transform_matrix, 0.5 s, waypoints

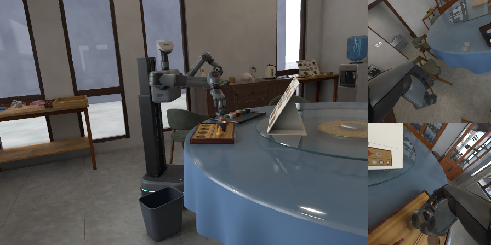R 572 -524 904, 0 0 -100, 36 -93 0, 51, tips 16 12 124, 26 79 124, 6 81 125, -13 42 57. L 375 554 1047, -1 0 -100, -99 -11 1, 22, tips 17 -28 123, 25 -66 125, 6 -66 124, -13 -40 67. Base. Camera 820 -2041 1212, -29 93 -23, 96 29 -7
right matrix: 0.931 0.364 0.001 0.572 0.364 -0.931 0.000 -0.524 0.001 0.001 -1.000 0.904; gripper: 0.051; thumb: 0.016 0.012 0.124; index: 0.026 0.079 0.124; middle: 0.006 0.081 0.125; ring: -0.013 0.042 0.057
left matrix: 0.113 -0.994 -0.005 0.375 -0.994 -0.113 0.000 0.554 0.000 0.005 -1.000 1.047; gripper: 0.022; thumb: 0.017 -0.028 0.123; index: 0.025 -0.066 0.125; middle: 0.006 -0.066 0.124; ring: -0.013 -0.040 0.067
base: 0.000 0.000 0.000

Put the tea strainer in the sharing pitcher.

right matrix: 0.931 0.365 0.002 0.574 0.365 -0.931 -0.002 -0.521 0.001 0.003 -1.000 0.880; gripper: 0.036; thumb: 0.017 0.025 0.123; index: 0.026 0.073 0.124; middle: 0.006 0.073 0.124; ring: -0.013 0.041 0.058
left matrix: 0.113 -0.994 -0.006 0.375 -0.994 -0.113 -0.001 0.554 0.000 0.006 -1.000 1.046; middle: 0.006 -0.067 0.124
